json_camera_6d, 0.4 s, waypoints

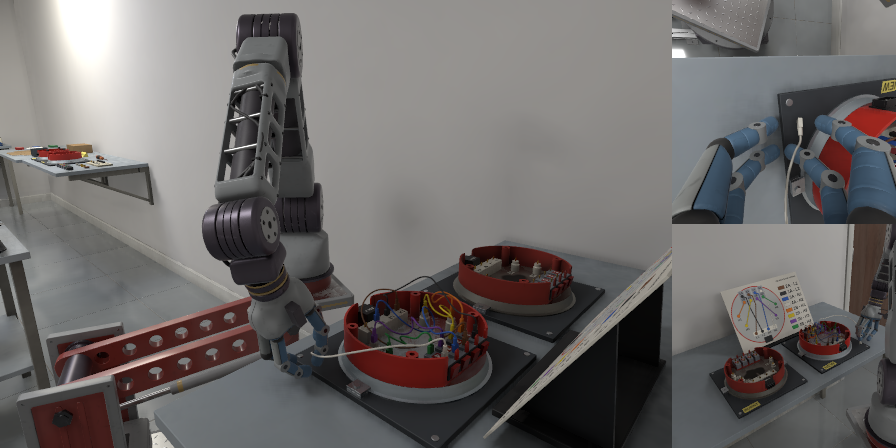R -50 209 695, 28 81 52, 70 -54 46, 40, tips 18 -13 146, 18 43 147, -18 8 147, -18 -13 147. Base. Camera 414, -2 -96 -27
{"arm": {"position": [-0.050, 0.209, 0.695], "rotation": [-0.657, -0.238, 0.715, 0.701, -0.542, 0.464], "gripper": 0.040, "thumb": [0.018, -0.013, 0.146], "index": [0.018, 0.043, 0.147], "middle": [-0.018, 0.008, 0.147], "ring": [-0.018, -0.013, 0.147]}, "base": [0.000, 0.000, 0.000]}

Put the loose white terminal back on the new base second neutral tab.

{"arm": {"position": [-0.050, 0.214, 0.700], "rotation": [-0.309, -0.137, 0.941, 0.917, -0.305, 0.256], "gripper": 0.040, "thumb": [0.018, -0.013, 0.146], "index": [0.018, 0.042, 0.147], "middle": [-0.018, 0.008, 0.147], "ring": [-0.018, -0.013, 0.147]}, "base": [0.000, 0.000, 0.000]}
